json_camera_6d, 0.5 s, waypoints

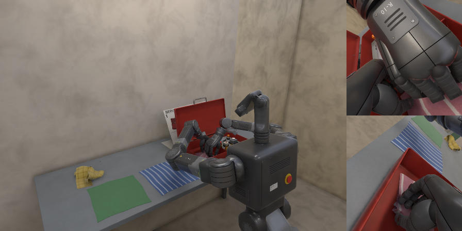R 258 256 1501, 1 94 34, -83 20 -52, 17, tips 15 31 124, 21 64 126, 4 63 125, -13 64 122, -28 66 110. L 210 232 1571, 1 94 34, -84 19 -51, 17, tips 15 -31 125, 21 -63 126, 4 -63 125, -13 -64 122, -29 -65 109. Base. Camera 782, -1 -94 -34
{"right": {"position": [0.258, 0.256, 1.501], "rotation": [0.554, 0.277, -0.785, -0.832, 0.199, -0.517], "gripper": 0.017, "thumb": [0.015, 0.031, 0.124], "index": [0.021, 0.064, 0.126], "middle": [0.004, 0.063, 0.125], "ring": [-0.013, 0.064, 0.122], "little": [-0.028, 0.066, 0.110]}, "left": {"position": [0.210, 0.232, 1.571], "rotation": [0.549, 0.275, -0.789, -0.836, 0.192, -0.514], "gripper": 0.017, "thumb": [0.015, -0.031, 0.125], "index": [0.021, -0.063, 0.126], "middle": [0.004, -0.063, 0.125], "ring": [-0.013, -0.064, 0.122], "little": [-0.029, -0.065, 0.109]}, "base": [0.000, 0.000, 0.000]}

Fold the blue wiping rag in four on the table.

{"right": {"position": [0.238, 0.154, 1.452], "rotation": [0.554, 0.278, -0.785, -0.832, 0.200, -0.517], "gripper": 0.026, "thumb": [0.015, 0.026, 0.124], "index": [0.021, 0.068, 0.125], "middle": [0.004, 0.068, 0.125], "ring": [-0.012, 0.068, 0.122], "little": [-0.028, 0.070, 0.109]}, "left": {"position": [0.190, 0.131, 1.521], "rotation": [0.549, 0.275, -0.789, -0.836, 0.194, -0.513], "gripper": 0.026, "thumb": [0.015, -0.026, 0.124], "index": [0.021, -0.068, 0.125], "middle": [0.004, -0.068, 0.125], "ring": [-0.013, -0.067, 0.122], "little": [-0.028, -0.070, 0.110]}, "base": [0.000, 0.000, 0.000]}
